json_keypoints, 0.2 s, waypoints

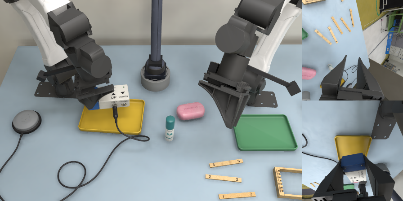R 167 -185 940, -6 22 -97, -98 -21 1, 60. L 315 190 1056, 57 -26 -78, 63 -46 62, 33. Camera 725 35 1606, -64 -4 -76, -6 100 0
{"right": {"points": [173.6, -211.9, 1056.8, 205.9, -176.6, 939.8, 128.0, -193.7, 940.3]}, "left": {"points": [247.0, 221.3, 1149.6, 332.2, 177.4, 1072.6, 298.4, 202.3, 1039.6]}}

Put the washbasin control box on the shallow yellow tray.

{"right": {"points": [166.6, -212.2, 1039.6, 193.8, -180.3, 921.9, 125.3, -192.6, 923.3]}}
